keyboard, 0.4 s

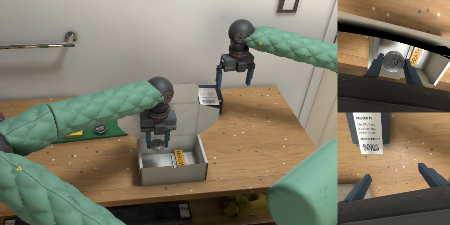R 264 767 1161, 0 100 0, 96 0 29, 110. L -12 834 898, -1 100 0, 99 1 13, 47. Base. Camera 952, 2 62 79, 100 -3 0

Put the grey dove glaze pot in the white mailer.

R> a1 s1 L> d5 f2 w1 x4
